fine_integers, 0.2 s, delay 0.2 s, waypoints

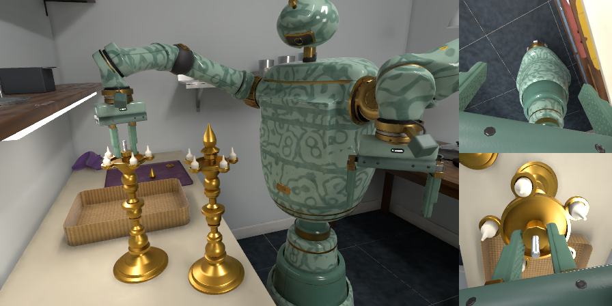R 581 -118 335, 0 0 -100, 100 4 0, 28. L 257 365 284, -1 -1 -100, 57 -82 0, 110. Base. Camera 741 592 523, -53 -80 -28, -83 56 -3
58145,-11791,33472,21689,22683,0,2791,25709,36520,28385,29947,9431,-180,11000,0,0,0

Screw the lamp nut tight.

58114,-11833,33522,21608,22762,-8,3891,25646,36445,28407,29947,9398,-13,11000,34,61,-9
